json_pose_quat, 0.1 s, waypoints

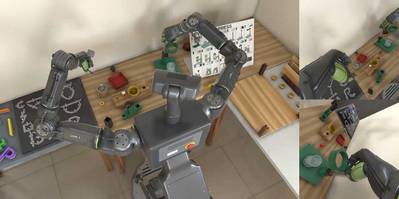R 553 -259 247, 46 -1 -89, 3 100 0, 12, tips 15 31 124, 22 58 126, 4 58 125, -12 54 122, -28 55 109. L 398 225 411, -6 -25 -97, -96 26 -1, 35, tips 16 -21 125, 21 -72 125, 5 -72 125, -13 -72 122, -27 -75 109. Base. Camera -429 274 1309, 52 -21 -83, -41 -91 -3
{"right": {"position": [0.553, -0.259, 0.247], "rotation": [0.234, 0.014, 0.972, -0.002], "gripper": 0.012, "thumb": [0.015, 0.031, 0.124], "index": [0.022, 0.058, 0.126], "middle": [0.004, 0.058, 0.125], "ring": [-0.012, 0.054, 0.122], "little": [-0.028, 0.055, 0.109]}, "left": {"position": [0.398, 0.225, 0.411], "rotation": [0.100, 0.601, -0.789, 0.081], "gripper": 0.035, "thumb": [0.016, -0.021, 0.125], "index": [0.021, -0.072, 0.125], "middle": [0.005, -0.072, 0.125], "ring": [-0.013, -0.072, 0.122], "little": [-0.027, -0.075, 0.109]}, "base": [0.000, 0.000, 0.000]}

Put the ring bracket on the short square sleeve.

{"right": {"position": [0.554, -0.259, 0.207], "rotation": [0.233, 0.016, 0.972, -0.002], "gripper": 0.001, "thumb": [0.014, 0.058, 0.114], "index": [0.020, 0.044, 0.120], "middle": [0.005, 0.050, 0.121], "ring": [-0.012, 0.051, 0.120]}, "left": {"rotation": [0.101, 0.601, -0.789, 0.082], "gripper": 0.036, "index": [0.021, -0.073, 0.125], "middle": [0.004, -0.072, 0.125]}}
